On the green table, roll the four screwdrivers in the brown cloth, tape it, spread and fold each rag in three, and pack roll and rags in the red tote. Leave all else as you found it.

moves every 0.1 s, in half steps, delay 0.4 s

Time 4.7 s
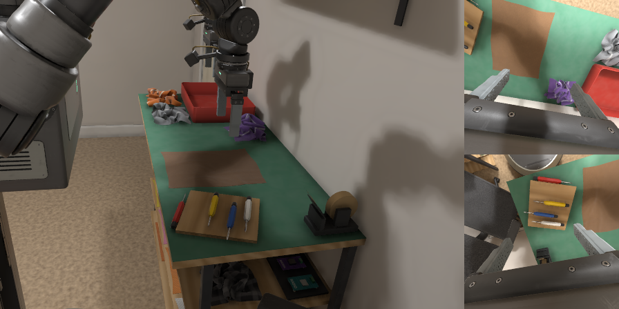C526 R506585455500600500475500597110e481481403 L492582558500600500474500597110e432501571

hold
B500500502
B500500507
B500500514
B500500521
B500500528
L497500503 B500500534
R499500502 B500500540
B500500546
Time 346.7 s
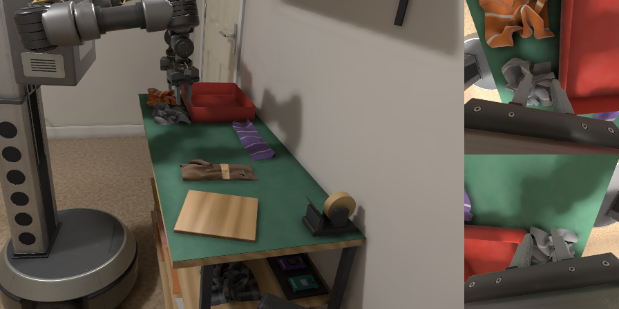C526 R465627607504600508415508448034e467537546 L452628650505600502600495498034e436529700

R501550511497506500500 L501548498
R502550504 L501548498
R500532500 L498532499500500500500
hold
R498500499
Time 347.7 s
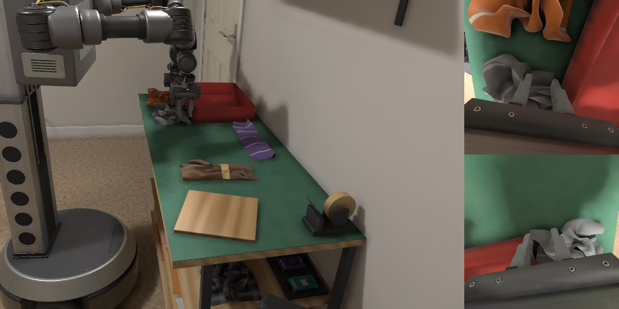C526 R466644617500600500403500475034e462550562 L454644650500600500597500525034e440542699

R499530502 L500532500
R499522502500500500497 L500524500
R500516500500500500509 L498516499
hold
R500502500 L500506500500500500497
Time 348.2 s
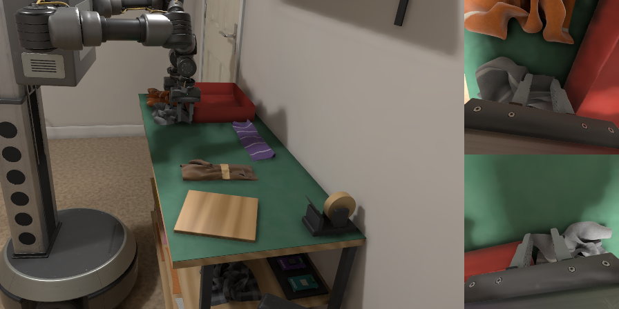C526 R466649617500600500403500475034e462554562 L454649650500600500597500525034e440546699

L500506500
R500502500
hold
hold
hold
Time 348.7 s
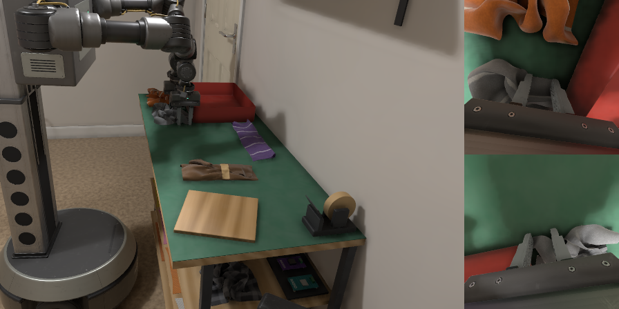C526 R466653617500600500403500475033e462557563 L454653650500600500597500525034e441549699

hold
R498502499500500500494 L500504500500500500496
R497502497500500500490 L497504500500500500490
R496502499500500500490 L496504499501500498495
R493500499499500502496 L496504499501500498497
R493500499 L494504498
R493502499502500501496 L491504498500500500490
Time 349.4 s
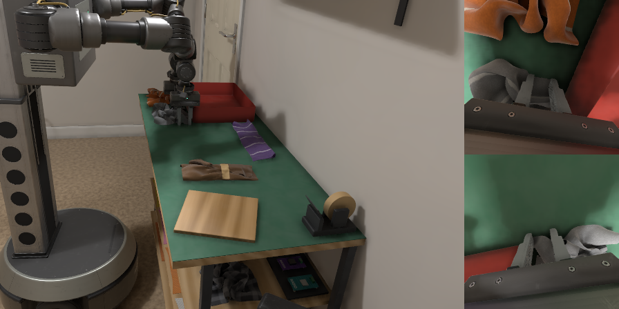C526 R466653617500600500403500475024e462557563 L454653650499600500597501525023e441549699

R494502498 L494504498500500500496
R494500498500500500495 L496504499500500500494
R494502498 L494504498
R494502498499500502497 L491504498500500500493
R494500498 L493504499
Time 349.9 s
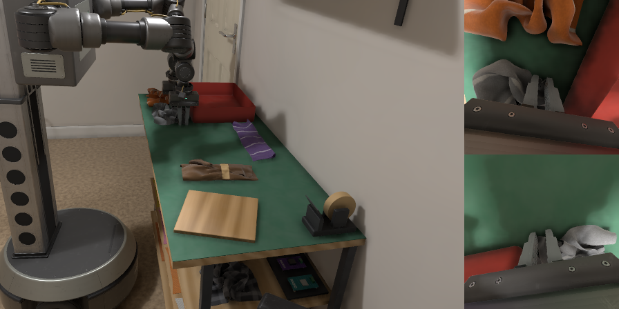C526 R464653617500600500403500475016e462557562 L452653650500600500597500525012e441549699

R494502498500500500497 L496504499500500500497
R496502499500500500500 L493504499e501496498
R493504499 L491504498
hold
hold
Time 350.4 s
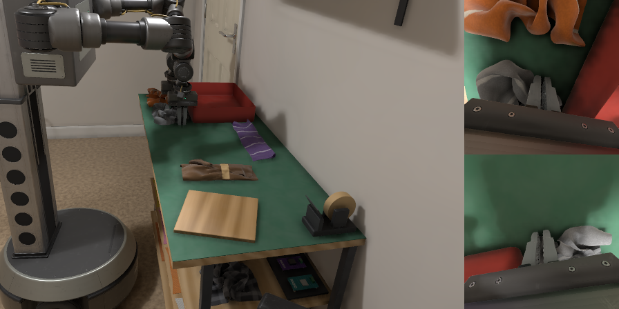C526 R463652616500600500403500475005e462557562 L452653649501600500597499525005e441549699

R496504499499500502490
hold
hold
hold
R495470488 L494472495
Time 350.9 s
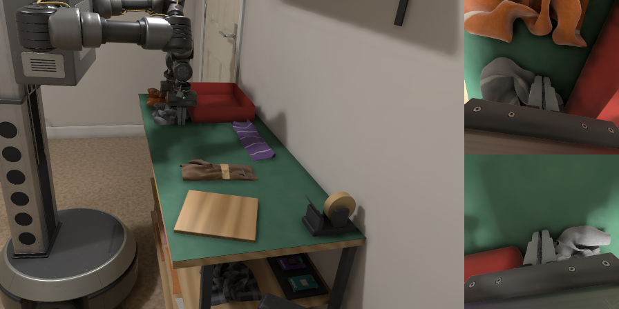C526 R463652616501600500403501475003e462556562 L451653649501600500597499525002e441548698

R492436475 L491438492
R497416466e516436459 L495418488
R500414460e511420459 L497418485
R502418457e507414454 L500420482
R502424454e504424451 L501424480
R502424454 L502424479
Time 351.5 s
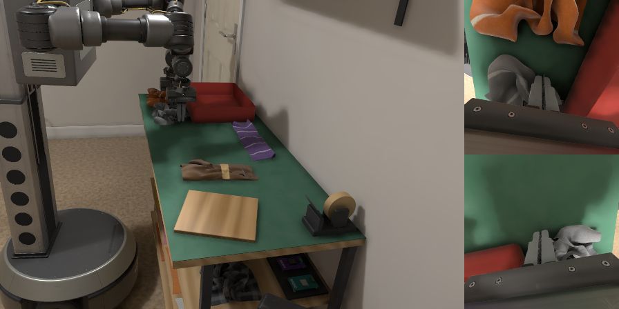C526 R462648615500600500403500475002e464552559 L450649649501600500597499525002e440544699

R503422453 L502424476
R504426449e493426447 L504426474e488440480
R507428446e488422443 L505428470e489440475
R509434442e489438436 L507432464e493448471
R512440439e490454431 L511436457e496454465
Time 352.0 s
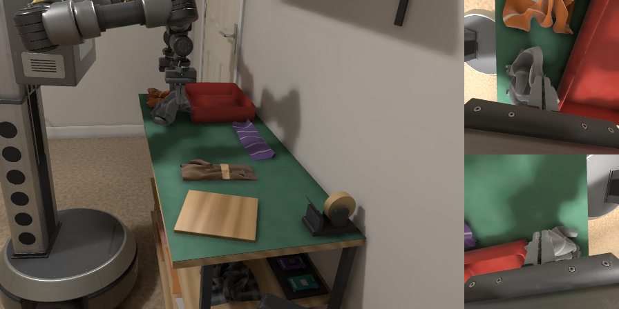C526 R462624603500600500403500475002e466532546 L450625644501600500597499525002e438527696

R514442434e488458427 L513438451e497456461
R516442432e485460427 L514438449e496458458
R516442432e481458429 L513440448e496460458
R516444432e469446434 L513444448e498464453
R517450430e466450435 L514450444e499470449
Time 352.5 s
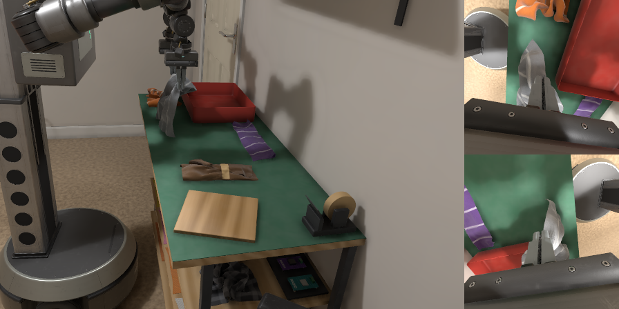C526 R464606588500600500403500475002e463515530 L452607635500600500597499525002e436513689

R518456426e470466430 L516458438e502474444
R519464422e475480427 L518464432e506478437
R521468416500500500500e474486428 L519468427e506482434
R521470416e465478433 L519470427e503486432
R519472425e460472445 L517472433e500488435
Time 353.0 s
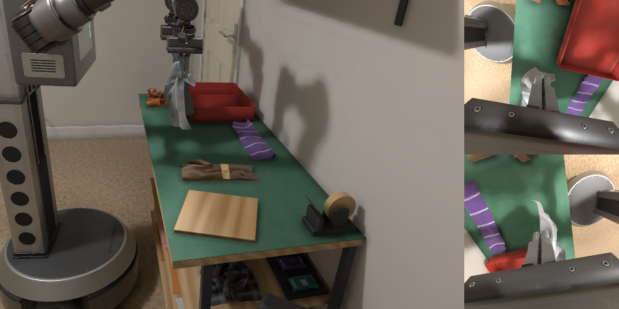C526 R469591570500600500403500475002e457503512 L455591621500600500597500525002e435503677

R510482454e473480470 L508484460e500492460
L503494487
hold
hold
R502500501
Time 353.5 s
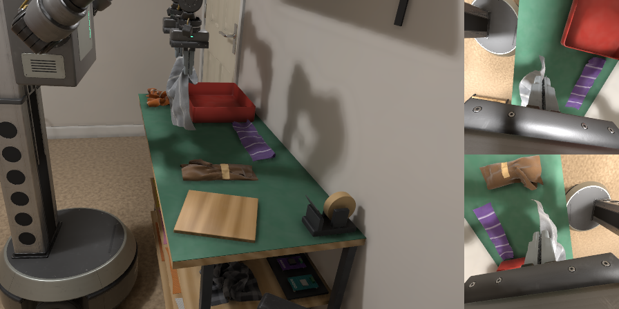C526 R474582549500600501403500475002e449497493 L460582602500600501597500525002e436498659

hold
L497500497
hold
hold
L500500500
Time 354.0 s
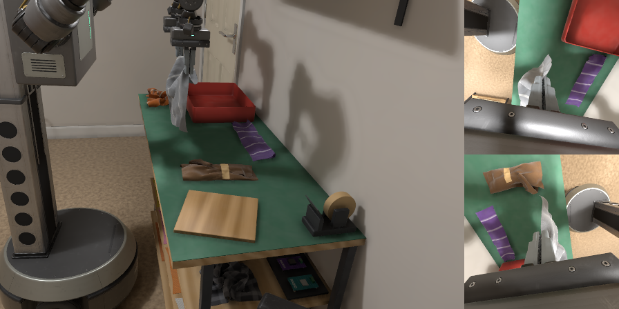C526 R475582547500600500403500475002e448497492 L461582601500600500597500525002e436497657

hold
hold
hold
hold
hold
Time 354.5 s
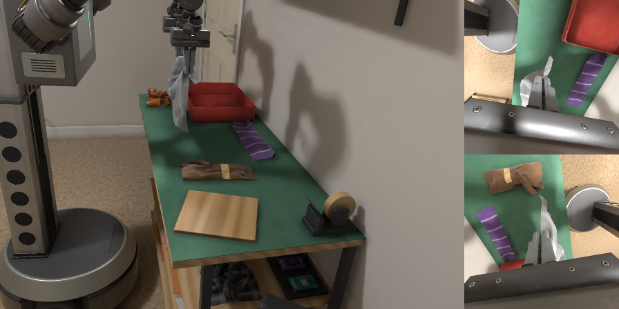C526 R475582547500600500403500475002e448497492 L460582601500600500597500525002e436497657

hold
hold
hold
hold
hold
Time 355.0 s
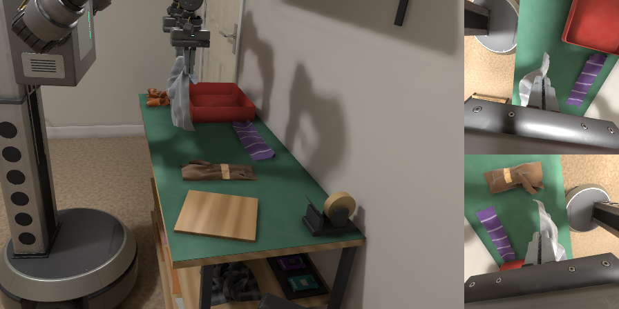C526 R475582547500600500403500475002e448497492 L460582601500600500597500525002e436497657

hold
hold
hold
hold
hold
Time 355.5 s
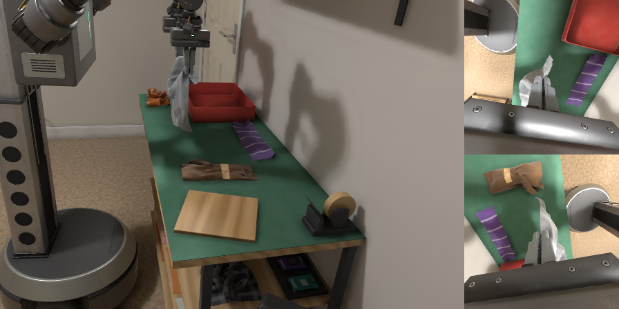C526 R475582547500600500403500475002e448497492 L460582601500600500597500525002e436497657

hold
hold
hold
hold
hold
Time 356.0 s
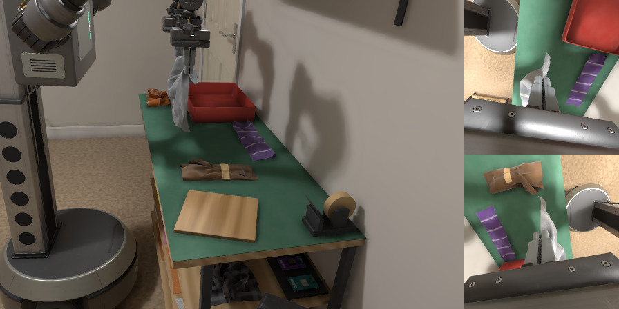C526 R475582547500600500403500475002e448497492 L460582601500600500597500525002e436497657

hold
hold
hold
hold
hold
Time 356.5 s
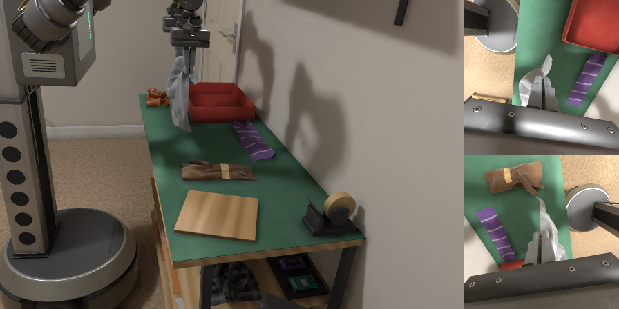C526 R475582547500600500403500475002e448497492 L460582601500600500597500525002e436497657

hold
hold
hold
hold
hold
hold
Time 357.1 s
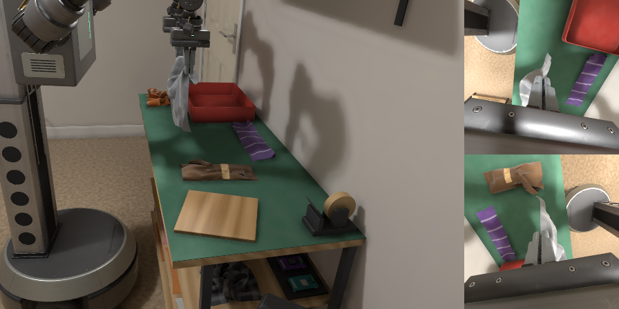C526 R475582547500600500403500475002e448497492 L460582601500600500597500525002e436497657

hold
R501498493 L499500507
R502498488 L497500513
R504500485 L496500515
R503500487 L496498515
R502500491
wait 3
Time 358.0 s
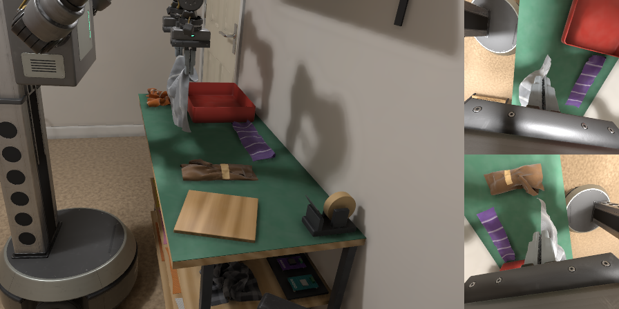C526 R475582545500600500403500475002e447497491 L460582603500600500597499525002e436497659

hold
hold
L500500503
hold
hold
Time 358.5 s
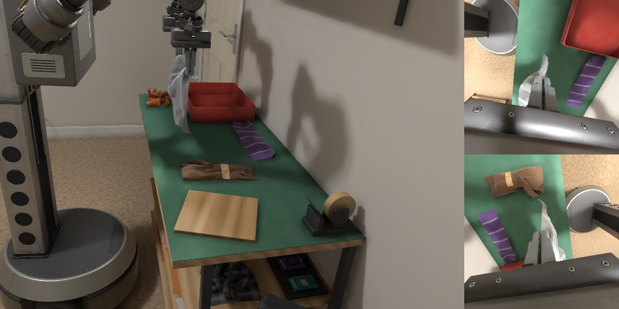C526 R476582543500600500403500475002e447497490 L460582604500600500597500525002e436497660

hold
hold
hold
hold
hold
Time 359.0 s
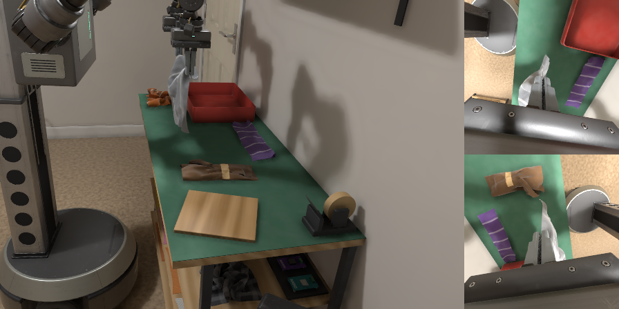C526 R476582544500600500403500475002e447497490 L460582604500600500597500525002e436497660

hold
hold
hold
hold
R498500499
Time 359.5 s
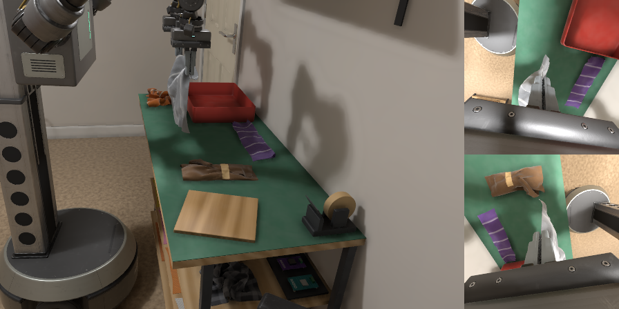C526 R476582544500600500403500475002e447497490 L460582604500600500597500525002e436497660

R502500491 L498500506
R503500484 L497500510
R506498481 L497500513
R504500483 L497500510
R502500488 L496500507
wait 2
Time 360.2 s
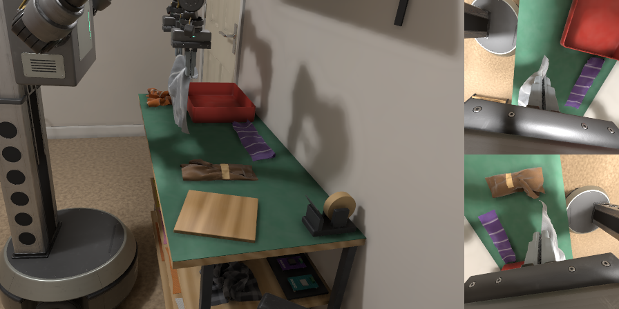C526 R476582542500600500403500475002e447497488 L459582605500600500597500525002e435497661

hold
hold
hold
hold
hold
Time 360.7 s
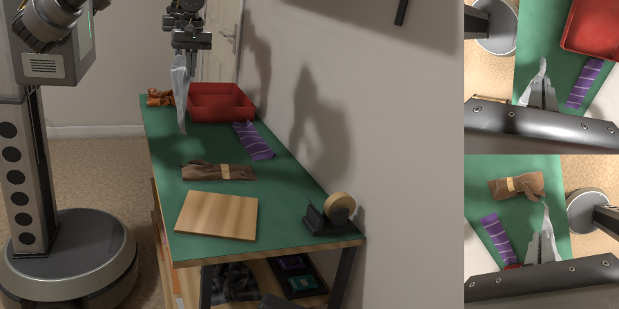C526 R476582539500600500403500475002e446498487 L459582607500600500597500525002e435497663

hold
hold
hold
hold
hold
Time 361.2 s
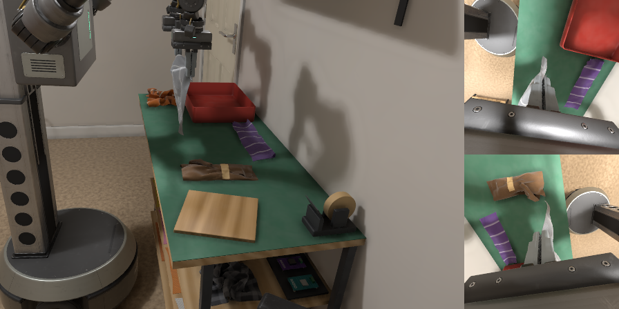C526 R477582539500600500403500475002e446498487 L459582607500600500597500525002e435497663

hold
hold
hold
hold
R501500496 L499500504
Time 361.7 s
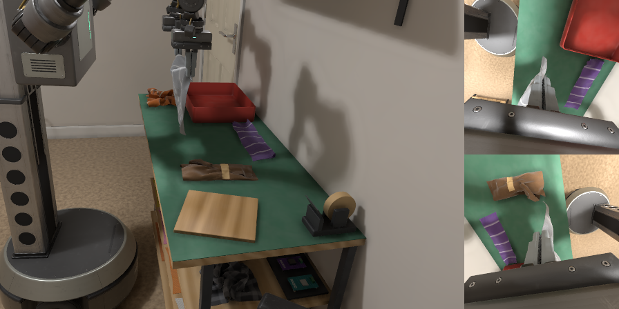C526 R476582539500600500403500475002e446498487 L459582607500600500597500525002e435497663

R503500490 L498500509
R503498487 L497500510
R502498488 L498500509
R501500493 L498498506
hold
L500500500
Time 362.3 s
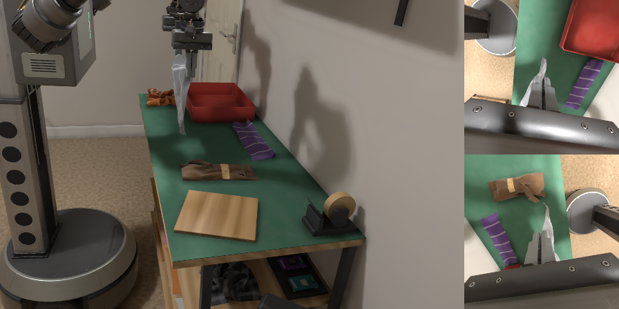C526 R477582538500600500403500475002e446498486 L459582608500600500597500525002e435497664

hold
L500500500
hold
hold
hold
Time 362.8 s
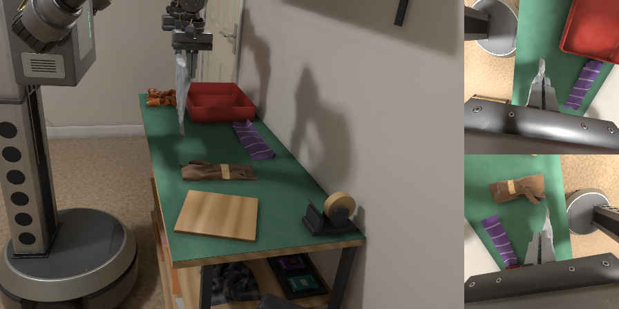C526 R477582537500600500403500475002e445498485 L458582609500600500597500525002e435497665

hold
hold
hold
hold
hold
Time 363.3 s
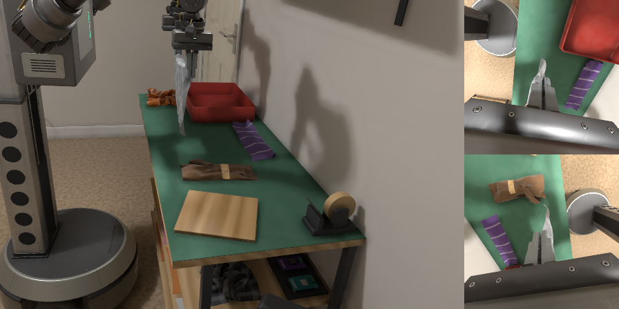C526 R477582537500600500403500475002e445498485 L458582609500600500597500525002e435497665

hold
hold
hold
hold
hold
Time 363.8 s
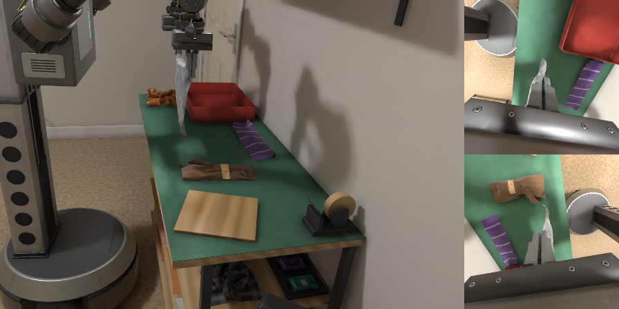C526 R477582537500600500403500475002e445498485 L459582609500600500597500525002e435497665

hold
hold
R483518496500500503500 L481518497499500504500
R465536492498500506500 L464536496498500506500
R458544491498500509500 L458544494498500506500
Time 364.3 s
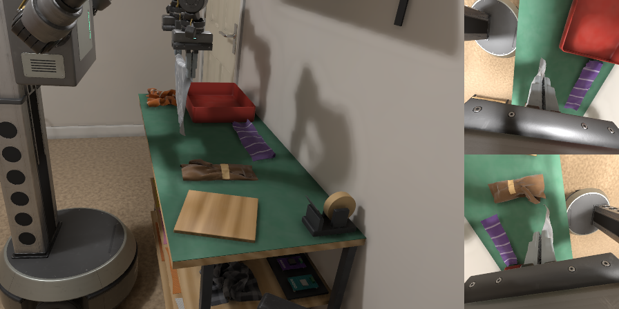C526 R477582537500600500403500475002e445498485 L459582609500600500597500525002e435497665

R457542492498500509500e506516490 L457544492498500509500
R458544491499500507500e506516490 L458544491498500509500
R461544491499500507500 L460544492498500509500
R474544494499500507500 L474544494498500506500
R490544497498500506500 L490546497498500506500e515530497
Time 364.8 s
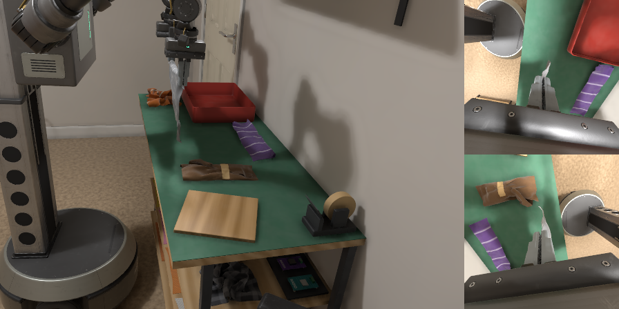C526 R470589535496600499403495475002e447501483 L452589608497600499597504525002e437501666

R515540504 L515542504
R535536508 L535534511
R548526514 L548524514
R554520514 L554520514
R552522513 L552522513
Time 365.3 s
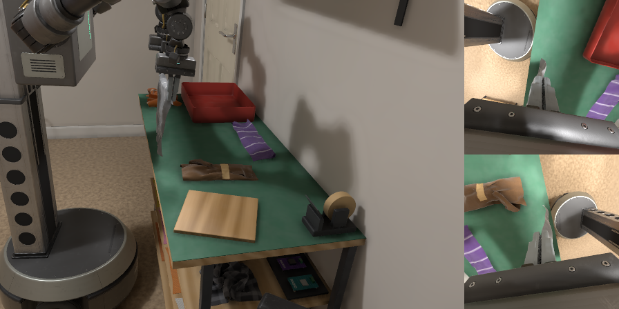C526 R464601533490599497404490475002e450507481 L445601606490599498596510525002e442510666

R548528512501500498500 L549528513501500498500
R547534513 L547536513
R545540512e521522528 L542540512
R541542511500500497500 L541542511500500497500
R541542511501500496500 L541544511501500496500
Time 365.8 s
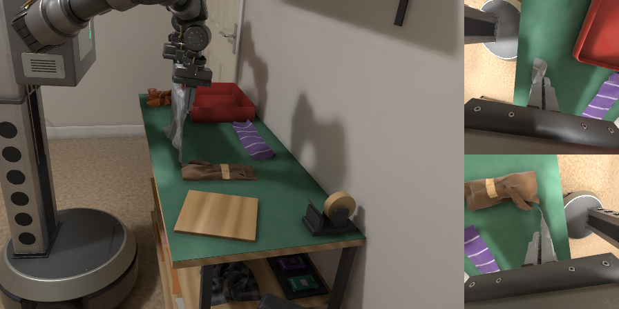C526 R475607537490599497404489475002e456513488 L456607609490599497596511525002e445516666

R539544509501500496500e522546514 L541544511e510526488
R539544509501500496500e522552514 L539544509500500497500
R539546509e520546520 L539544509501500496500
R539546509501500496500e516536524 L539546509
R538546511 L539544512501500496500
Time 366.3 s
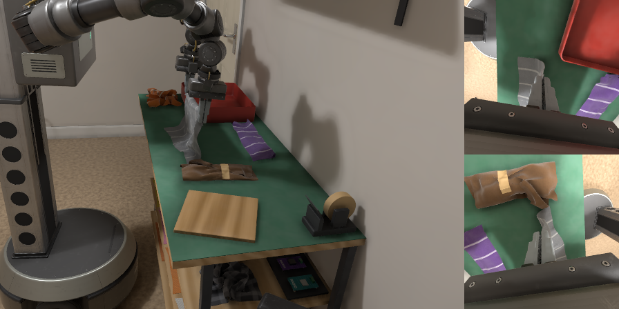C526 R488619540491600498404491475002e462520495 L469619613491600498596509525002e448524665

R539544509501500496500 L538544511
R541542511 L539542509501500496500
R541544511501500496500 L541544511501500496500
R541544511501500496500e512550523 L542544512501500496500
R542542512501500496500 L542544512501500496500
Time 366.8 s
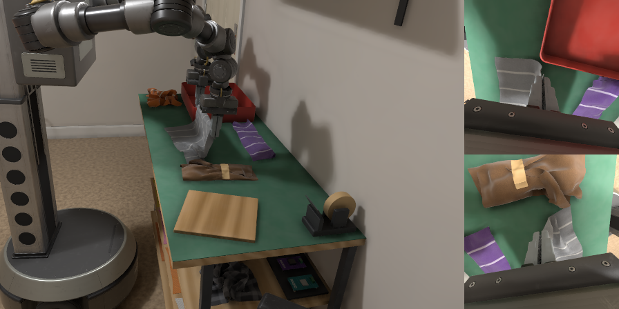C526 R499631543494600498403494475002e467532501 L480631616494600499597506525002e451532661

R543542511501500496500 L542542509501500496500
R543542511501500496500 L543540511501500496500
R542540512501500496500 L542540512501500496500
R541536511500500494500e505548538 L541538511501498496500e504548483
R526522506 L525524508e503534490
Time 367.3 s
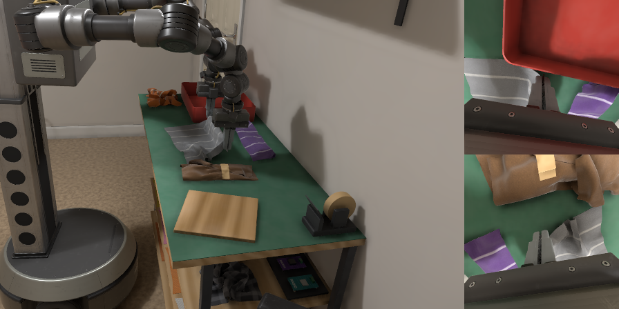C526 R510643546497600500403497475002e470543509 L491643618497600500597503525002e453542657

R509510502 L509508502500500497500
L500498500
hold
hold
hold
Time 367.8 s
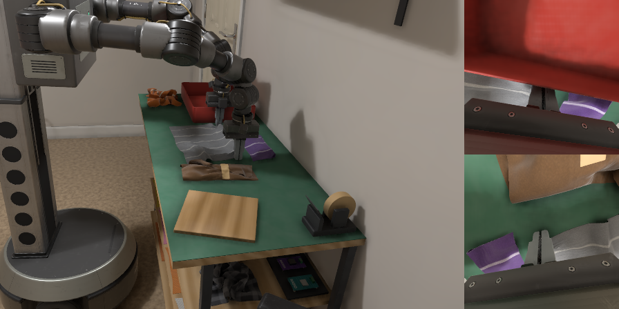C526 R519651548500600500403500475002e472554518 L500652621499600500597500526002e454552651

hold
R500500500 L500500500
R500502500
hold
hold
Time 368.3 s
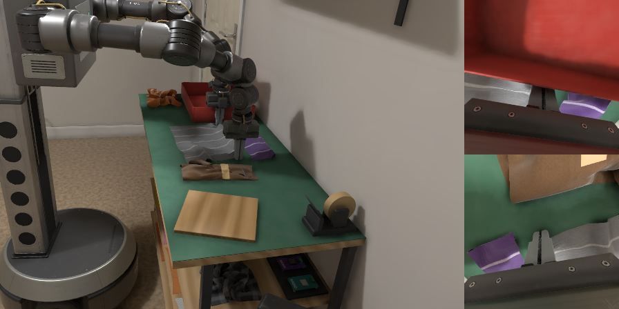C526 R519651548500600500403500475002e472554518 L500652621500600500597500525002e454552652

hold
L500502500
R500506500 L500506500
R500512500500500500510 L500510500500500500510
R502510501500500500507 L503508500500500500507
R506508502500500500512 L507506501500500500513
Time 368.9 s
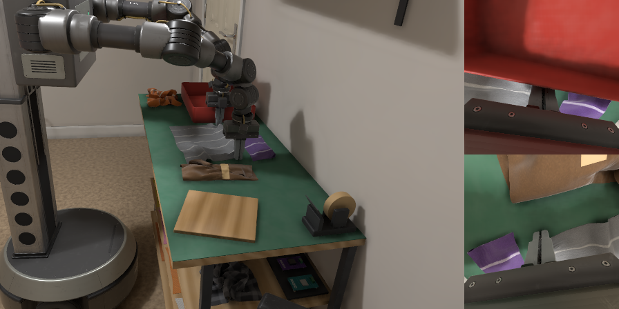C526 R519651548500600500403500475002e472554518 L500652621500600500597500525002e454552652

R510502503 L510506503
R510504503500500500514 L510506503500500500511
R510500501 L510506503
R510500501500500500507 L509504502502500501508
R509500502 L510504503
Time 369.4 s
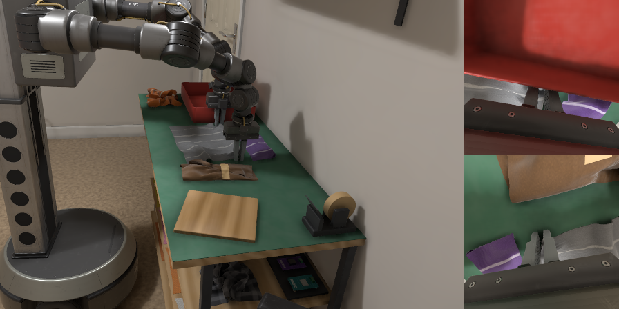C526 R520653548500600500403500475015e472555519 L501653621500600500597500525009e454553651

R510500503500500500506 L509504502500500500506
R510500503 L510504503
R509500502 L509504502e500514494
Le500514497
R502498501 L502500501
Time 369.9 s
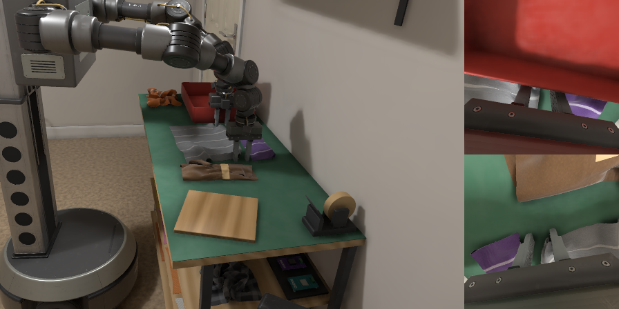C526 R522653549500600500403500475035e472557522 L503653621500600500597500525035e454554649

R500480500 L502480501
R497454500 L500458500
R486438498 L488438495
R473432495 L475434492
R458428494 L459428486
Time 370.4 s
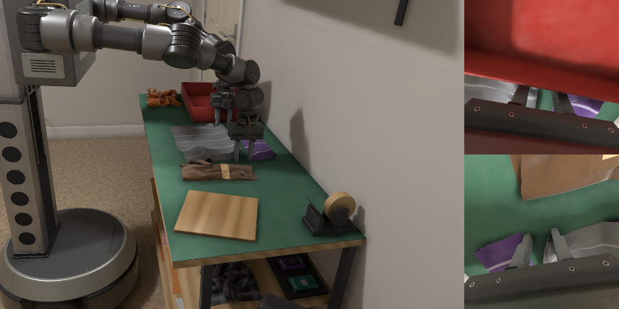C526 R523653549500600500403500475035e472557525 L504652622499600500597501525036e454556648

R445426490 L447426482
R431434489 L436434477
R422444487 L424444475e490452531
R412456483 L414456472e489456525
R412468483 L414466472
